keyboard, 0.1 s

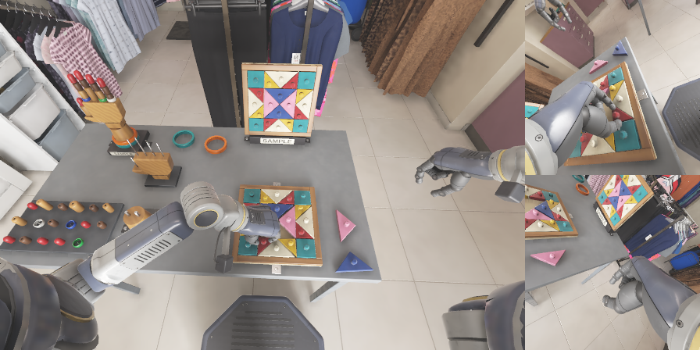R 400 466 295, 0 100 0, -54 0 84, 15, tips 15 26 124, 15 68 125, 7 44 75, -10 40 66, -21 39 60. L 3 581 200, 0 100 0, -98 0 -18, 12, tips 15 -28 125, 15 -66 126, 7 -43 68, -10 -41 60, -22 -40 54. Base. Head 2 55. Camera 617, 0 82 57, 100 0 0

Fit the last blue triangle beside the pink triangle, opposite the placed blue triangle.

L> r8 z3 middle -1 -1 0
